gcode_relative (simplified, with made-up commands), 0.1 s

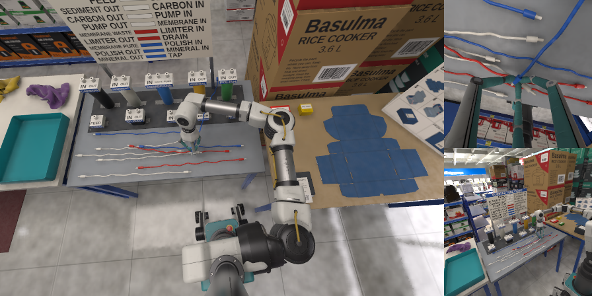R 517 85 818, -14 6 -99, -38 -92 -1, 7, tips 0 -14 198, 5 6 200, -6 5 200. Base. Camera 159 -13 1737, 35 -6 -93, -16 -99 0

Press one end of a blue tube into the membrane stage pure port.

G91 G1 X4.1 Y-5.1 Z11.1 A-0.7 B-0.5 C1.3 S38.3
